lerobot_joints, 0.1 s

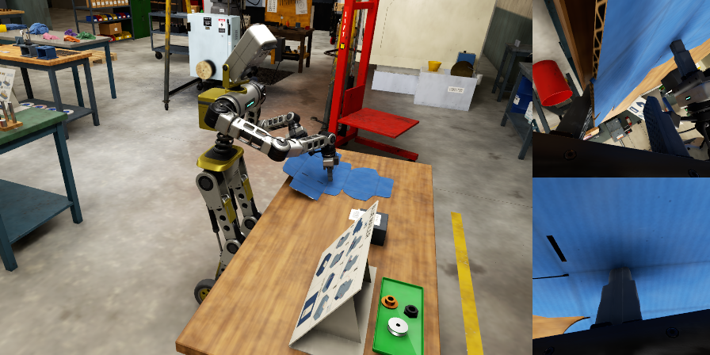R joints 68 1 -79 63 -123 83 53, 523 40 18, 18 2 -98, -13 99 0, 0. L joints -17 27 6 137 67 -72 94, 334 143 83, 43 -71 -56, 78 -1 62, 51. Torso joints 448. Base. Camera 766 -1634 887, -29 84 -47, 94 34 4
{"right_j1.pos": 68.1, "right_j2.pos": 0.6, "right_j3.pos": -78.8, "right_j4.pos": 63.0, "right_j5.pos": -122.7, "right_j6.pos": 83.0, "right_j7.pos": 53.4, "right_grip.pos": 0, "left_j1.pos": -17.5, "left_j2.pos": 27.3, "left_j3.pos": 6.5, "left_j4.pos": 137.4, "left_j5.pos": 66.7, "left_j6.pos": -72.4, "left_j7.pos": 93.6, "left_grip.pos": 46, "t1.pos": 447.7, "forward.pos": 0.0, "left.pos": 0.0, "turn_left.pos": 0.0}

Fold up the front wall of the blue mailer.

{"right_j1.pos": 67.8, "right_j2.pos": 0.5, "right_j3.pos": -79.0, "right_j4.pos": 62.7, "right_j5.pos": -122.5, "right_j6.pos": 83.0, "right_j7.pos": 53.2, "right_grip.pos": 0, "left_j1.pos": -5.6, "left_j2.pos": 29.7, "left_j3.pos": 5.7, "left_j4.pos": 137.5, "left_j5.pos": 69.2, "left_j6.pos": -80.0, "left_j7.pos": 104.1, "left_grip.pos": 10, "t1.pos": 447.1, "forward.pos": 0.0, "left.pos": 0.0, "turn_left.pos": 0.0}
